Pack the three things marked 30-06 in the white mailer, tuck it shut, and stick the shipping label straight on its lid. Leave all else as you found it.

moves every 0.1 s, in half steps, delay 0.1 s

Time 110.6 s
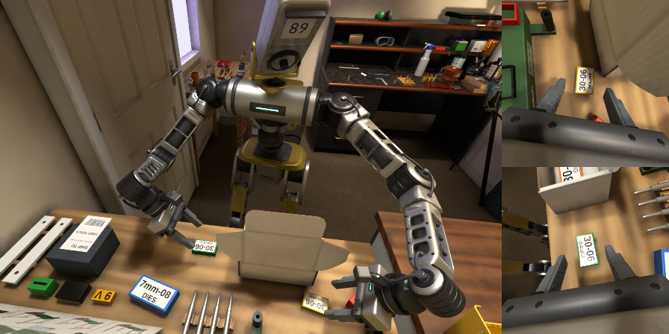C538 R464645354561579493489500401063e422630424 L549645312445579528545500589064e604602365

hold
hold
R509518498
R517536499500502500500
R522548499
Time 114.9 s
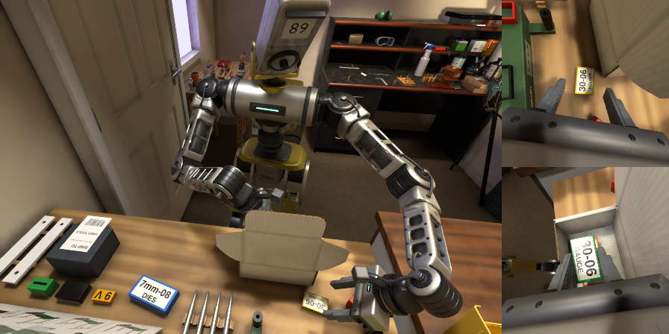C538 R523638349561579493488500401039e450627403 L548648313445579528545500589064e604603365

R500556500 L480546510
R500548500 L483538508
R498536501 L489528506
R498522501 L495518504500498500500
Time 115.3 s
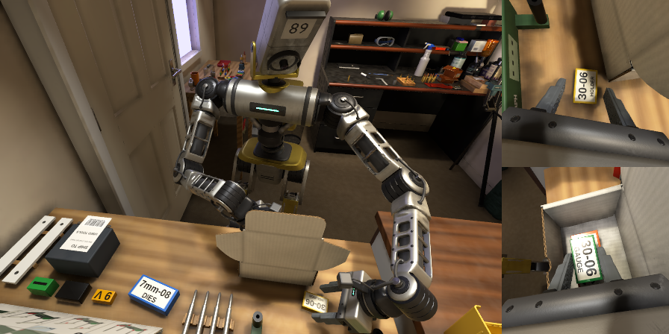C538 R523649349561579493488500401039e450632407 L544657315445579528545500589064e603607366

R500512500 L497512502
hold
hold
R500500500500500500515 L500500500500500500472
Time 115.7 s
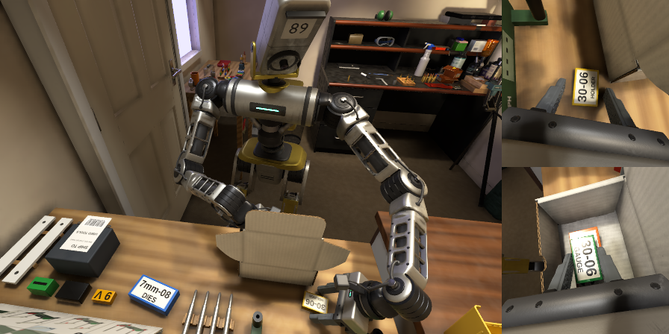C538 R523651349561579493488500401039e450633408 L544659315445579527545500590064e602608366

hold
hold
hold
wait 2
R500478500 L506480495
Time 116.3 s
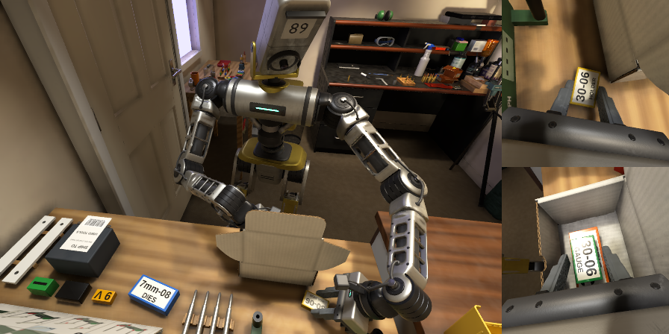C538 R523651349561579493488500401054e450633408 L544659315445579527545500590039e602608366

R498452501 L518460491
R491426502499500498500 L540444502500496500500
R478414501 L558444523501492502500
R452418507498500494500 L569456548501486502500
